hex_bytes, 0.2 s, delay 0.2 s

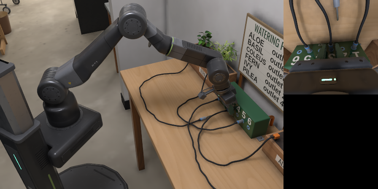R 315 857 943, 32 94 10, -30 0 95, 30. Base. Camera 905, -4 62 78, 100 7 0

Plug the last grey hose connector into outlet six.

7FD7FF7D9800800800B96800800800
